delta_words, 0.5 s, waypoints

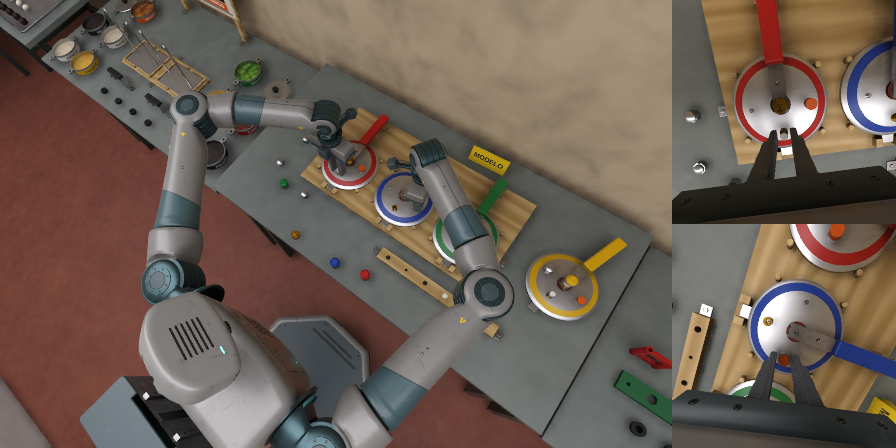R 120 1053 479, 0 100 -1, 43 0 90, 27. L -122 1048 608, 0 100 -1, 79 -1 -61, 23. Base. Camera 1961, -11 92 37, 99 12 0

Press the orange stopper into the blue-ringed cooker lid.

R up 16 tipaway 0 L up 46 tipaway 0 B500500500
